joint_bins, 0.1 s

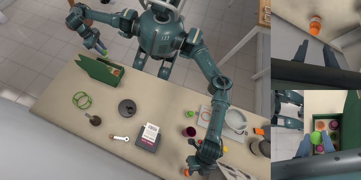R joints 115 79 -84 118 -45 97 -51, 309 -256 1013, -11 49 -87, 98 20 -1, 28. L joints 101 36 -107 40 88 -64 33, 701 449 899, 45 22 -87, -45 89 0, 38. Torso joints 253. Base. Camera 719 131 1612, -38 -16 -91, -41 91 1

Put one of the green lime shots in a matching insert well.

123 131 126 132 124 124 125 56 128 128 128 128 128 128 128 88 128 128 128 128
